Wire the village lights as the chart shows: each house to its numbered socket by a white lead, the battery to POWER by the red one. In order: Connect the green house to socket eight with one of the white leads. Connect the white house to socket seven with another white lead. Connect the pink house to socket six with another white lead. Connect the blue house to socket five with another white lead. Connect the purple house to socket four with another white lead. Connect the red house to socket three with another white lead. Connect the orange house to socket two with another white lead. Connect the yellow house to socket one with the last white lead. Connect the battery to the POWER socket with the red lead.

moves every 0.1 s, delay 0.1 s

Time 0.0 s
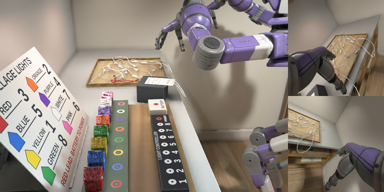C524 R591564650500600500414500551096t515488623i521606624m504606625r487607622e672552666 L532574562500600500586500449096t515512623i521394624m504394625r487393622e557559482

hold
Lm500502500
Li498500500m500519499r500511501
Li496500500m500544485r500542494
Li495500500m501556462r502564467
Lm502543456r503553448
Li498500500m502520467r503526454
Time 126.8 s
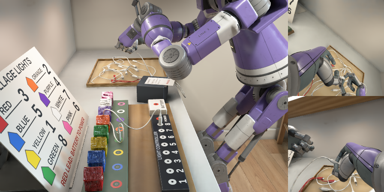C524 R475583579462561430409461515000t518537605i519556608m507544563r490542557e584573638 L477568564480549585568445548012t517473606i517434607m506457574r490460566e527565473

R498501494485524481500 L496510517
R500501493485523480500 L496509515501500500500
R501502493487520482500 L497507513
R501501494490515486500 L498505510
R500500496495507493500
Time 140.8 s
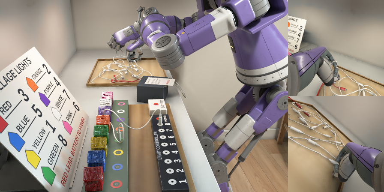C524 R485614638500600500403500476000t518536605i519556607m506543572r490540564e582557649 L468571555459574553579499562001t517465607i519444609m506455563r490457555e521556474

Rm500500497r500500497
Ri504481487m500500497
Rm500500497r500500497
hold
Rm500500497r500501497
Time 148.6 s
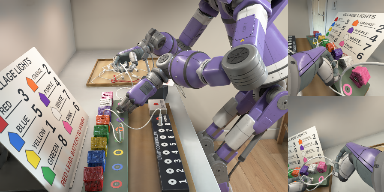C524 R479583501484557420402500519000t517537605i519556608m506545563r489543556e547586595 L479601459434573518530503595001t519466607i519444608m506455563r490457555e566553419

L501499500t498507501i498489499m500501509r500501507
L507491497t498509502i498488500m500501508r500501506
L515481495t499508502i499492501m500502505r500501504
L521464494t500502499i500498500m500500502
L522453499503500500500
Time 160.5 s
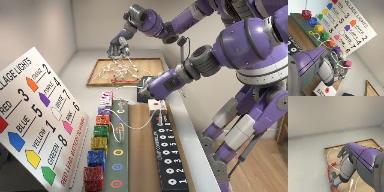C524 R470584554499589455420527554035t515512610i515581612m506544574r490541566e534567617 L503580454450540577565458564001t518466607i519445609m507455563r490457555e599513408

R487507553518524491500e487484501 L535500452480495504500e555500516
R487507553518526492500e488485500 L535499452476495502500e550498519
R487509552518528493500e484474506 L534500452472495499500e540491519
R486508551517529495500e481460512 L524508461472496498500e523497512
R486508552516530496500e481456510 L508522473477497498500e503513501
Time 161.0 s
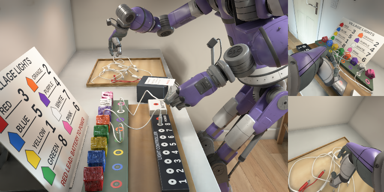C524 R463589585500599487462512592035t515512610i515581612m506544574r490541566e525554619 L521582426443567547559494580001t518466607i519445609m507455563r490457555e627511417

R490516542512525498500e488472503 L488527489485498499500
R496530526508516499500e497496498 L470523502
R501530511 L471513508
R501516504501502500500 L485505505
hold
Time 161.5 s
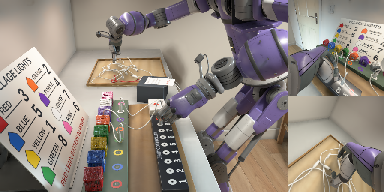C524 R460599598500600500486500599035t515512610i515581612m506544574r490541566e523548620 L512591425443573537558504581001t519466607i519445609m507455563r490457555e616519412

hold
hold
hold
hold
L500501500
L501504500
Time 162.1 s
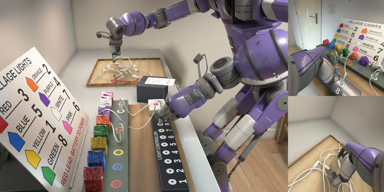C524 R461599598500600500487500599035t515512610i515581612m506544574r490541566e523549620 L512591425443573537558504582001t519466607i519445609m507455563r490457555e615519411

L501507500499500500500
L501509500
L500510500499500500500
L500508500
L500507500
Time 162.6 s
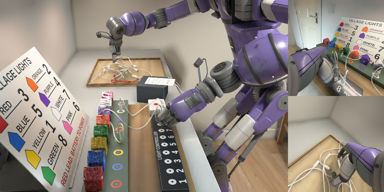C524 R461599598500600500487500599035t515512610i515581612m506544574r490541566e523549620 L512595425443574536558505582001t519466607i519445609m507455563r490457555e614521411

L500505500
L500504500
hold
hold
hold
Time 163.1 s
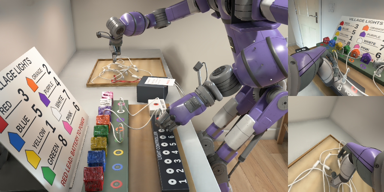C524 R461599598500600500487500599035t515512610i515581612m506544574r490541566e523549620 L512597425443574536558505582001t519466607i519445609m507455563r490457555e613522411

L500499500
L500497500
L500495500
L501495500
L500496500
hold
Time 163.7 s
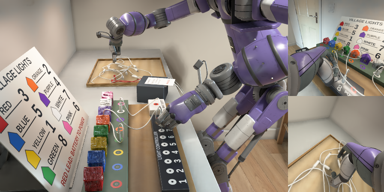C524 R461599598500600500487500599035t515512610i515581612m506544574r490541566e523549620 L512595425443574536558505582001t519466607i519445609m507455563r490457555e614521411

hold
L500500500
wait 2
L500502500500500501500
L500504500
L500505500500500501500
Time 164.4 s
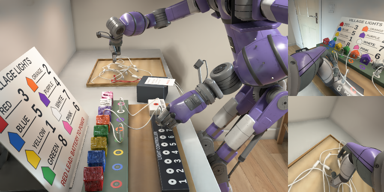C524 R461599598500600500487500599035t515512610i515581612m506544574r490541566e523549620 L512595425442573536558505582001t519466607i519445609m507455563r490457555e614521411

L500505500
L500504500
hold
hold
hold
L501504500
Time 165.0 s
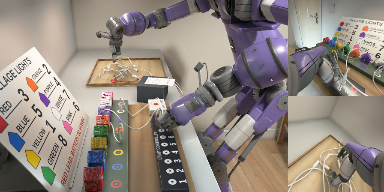C524 R461599598500600500487500599035t515512610i515581612m506544574r490541566e523549620 L512597425442573536558506582001t519466607i519445609m507455563r490457555e614522411

L501506500
L501508500
L501507500
L501507500
L501507500
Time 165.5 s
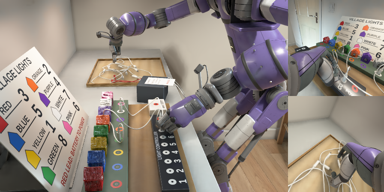C524 R461599598500600500487500599035t515512610i515581612m506544574r490541566e523549620 L512598425442573536558506582001t520466607i519445609m507455563r490457555e613523411

hold
hold
L501506501
hold
hold
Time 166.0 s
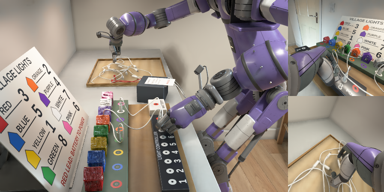C524 R461599598500600500487500599035t515512610i515581612m506544574r490541566e523549620 L512599424441573536557506582001t521466607i519445608m507455563r490457555e613523411

L501504501
hold
hold
hold
Rt501506496i501494496 L501501501t499488494i502512494
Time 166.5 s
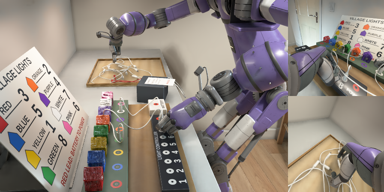C524 R461599598500600500487500599035t515512610i515581612m506544574r490541566e523549620 L512600424442573536557506582001t521466607i519445608m507455563r490457555e612524411

Rt502511496i502489496 L500500500t499500500i500501500
Rt502511497i502489497 L500499500500500500500t500501500i500499500
R500499500t501506499i501494499 L501498499t500502500i499498500
R502499500t500501500i501495500 L507492496t501503500i500498499
R504500499i500496500 L513482492t501503499i500497499
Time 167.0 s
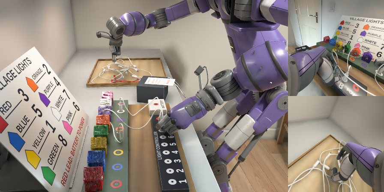C524 R461599598500600500487500599018t517523607i517570608m506544574r490541566e523549620 L513598424442573536558506582004t520468607i519443609m507455563r490457555e614523411

R505500499500499500500t500500499 L518465489t499508501i499490499m500501504r500501504
R505500499t500503500 L514453491t498505501m500500506r500502506
R506500499t500502500 L494453501502500499500t497502500m499500506r500503507
R506500499500499500500t500504499i501496498m500500499r500500499 L470462515504500498500t498499499i499498500m499500506r500501506
R506500499t500501500i500500499m500500501r500499500 L455473527504500498500m500501505r500500505
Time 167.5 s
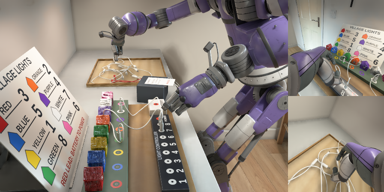C524 R464599598500600500486500599015t517525607i517566608m506544574r490541566e524549621 L516580422442573537557504582014t519474607i518434608m506455569r490460562e623511415

R507500499t500502499i500498499m500499500r500500499e502495505 L451480533503499499500t499499499m500501504
R508499499500499500500t500501500i499502501m500500501r500500501e501493506 L451483538
R508498498i500501501e501493506 L454485540
R509500498e501496505 L457488544500499501500m500500501
R509499499500499500500e502495506 L462489548
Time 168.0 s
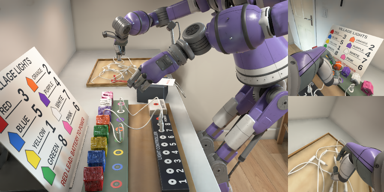C524 R467599597499600500484500599012t517527606i517566608m506544574r490540567e525548624 L492570440443573539557500582013t517473606i517434608m506456574r490460566e599514408

R509500499r500500499e502495506 L466490553
R509499498500499499500e501495505 L471492555500499500500
R508499499500499499500e501495504 L477494556
R507499499e501494504 L483495558501499501500
R507499499500499500500e501494504 L489497561
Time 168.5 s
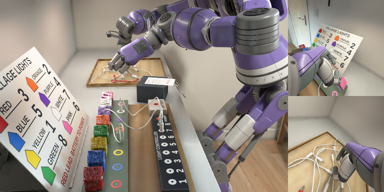C524 R472598596500600500483500598012t517528606i518566608m506544574r490540566e526545627 L476566468442572538555500583012t517473606i517434608m506456574r490460566e567528410

R507500499e501495504 L495500562
R506499499500499500500e500495503 L502501562500499501500
R505499499e500494503 L509503559
R506500499e500494503 L515505554
R505500499e500494503 L516506544500499500500
